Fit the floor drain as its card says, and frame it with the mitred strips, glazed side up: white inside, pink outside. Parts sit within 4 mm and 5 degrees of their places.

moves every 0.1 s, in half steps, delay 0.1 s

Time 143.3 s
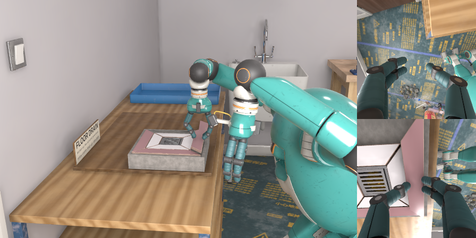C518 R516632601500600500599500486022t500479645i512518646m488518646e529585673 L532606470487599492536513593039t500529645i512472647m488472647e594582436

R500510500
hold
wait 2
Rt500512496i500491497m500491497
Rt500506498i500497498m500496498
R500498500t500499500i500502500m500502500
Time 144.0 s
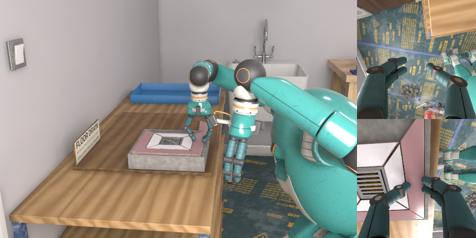C518 R516634601500600500599500486022t500479645i512518646m488518646e529586673 L532606470487599492536513593039t500529645i512472647m488472647e594582436

R500496500t500497500i500505500m500505500
Rt500496501i500505501
Rt500497501i500503501
hold
hold
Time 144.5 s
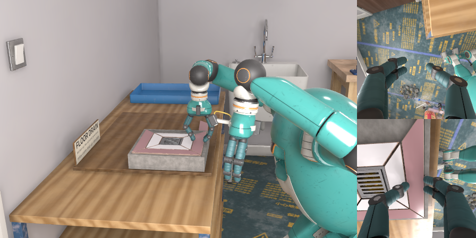C518 R516634601500600500599500486030t500476646i512523647m488523646e529586673 L532606470487599492536513593039t500529645i512472647m488472647e594582436

R500486500e504488500
R500472506500500502500e510480505
R491470535497498514500
R485478569494498526500
R483488601496498526500
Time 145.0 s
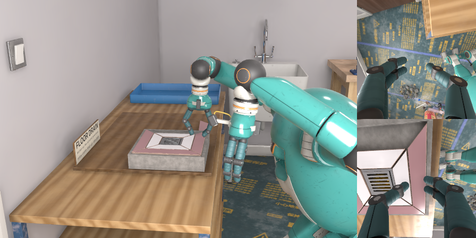C518 R514629606493600498599507487030t500476646i512523647m488523646e532583676 L532606469487599492536513593039t500529645i512472647m488472647e594582436

R484494617503498520500
R489500624507498513500
R499506622508498505500
R509510623508498499500
R519514622508500497500
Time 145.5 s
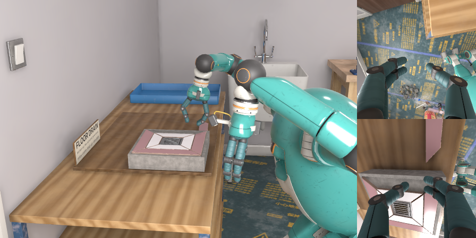C518 R512629638480598501597520489030t500476646i512523647m488523646e558584699 L532606470487599492536513593039t500529645i512472647m488472647e594582436

R528522618507500490500
R534530613503498484500
R535538595497498480500
R531544572496498478500e548502507
R521540546495498482500
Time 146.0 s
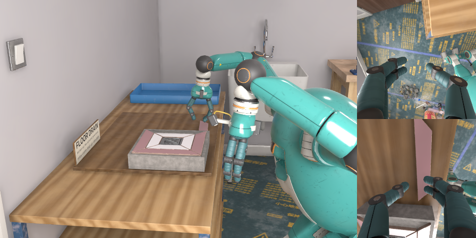C518 R520636667493600502599508491030t500476646i512523647m488523646e584583707 L532606470487599492536513593039t500529645i512472647m488472647e594582436

R510534523497498490500
R505526510498500496500
R502516504
R500508500
hold
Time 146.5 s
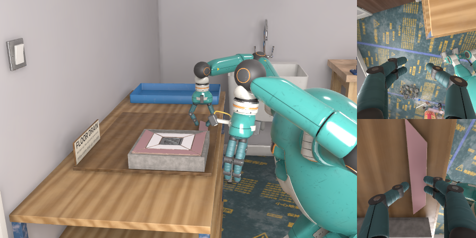C518 R522644672499600500600500491030t500476646i512523647m488523646e588584707 L532606470487599492536513593039t500529645i512472647m488472647e594582436

hold
R500500500
R502502500
R506510498500502498500
R510518497
R506518496
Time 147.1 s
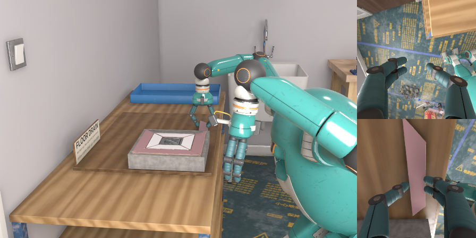C518 R523645672500600500600500491030t500476646i512523647m488523646e588584707 L532606470487599492536513593039t500529645i512472647m488472647e594582436

R502512498
R500506500
hold
R500502500
hold
Rt500501500
hold
Rt500505500i500494500m500496500
Rt500505500i500499500
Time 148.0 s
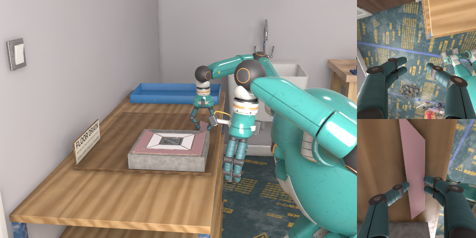C518 R524647671500600500600500491029t500477645i512523647m488523646e588584707 L532606470487599492536513593039t500529645i512472647m488472647e594582436

Rt500505500m500496500
Rt500506500m500495500
Rm500495500
Rt500501500i500499500m500499500
Rt500506497i500495498m500495498
Rt500511495i500490497m500491497
Rt500515493i500488496m500488496
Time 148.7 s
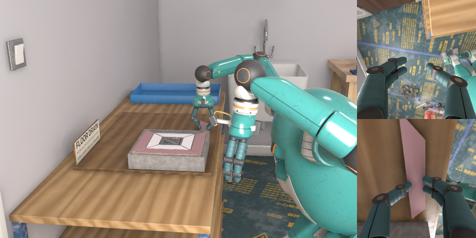C518 R524647671500600500600500491022t500481645i512520646m488520647e588584707 L532606470487599492536513593039t500529645i512472647m488472647e594582436

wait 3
R500492500
R500480500
R500460500
R498444498500504502500
R487424487503518510500
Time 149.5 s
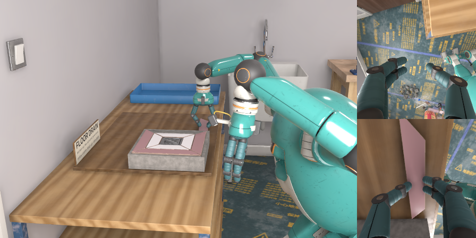C518 R524643671500600500600500491022t500482645i512520647m488520647e589583707 L532606470487599492536513593039t500529645i512472647m488472647e594582436

R472416472507534517500
R459428457506548523500
R454448449502558526500
R452466442494564524500
R452476440489566519500
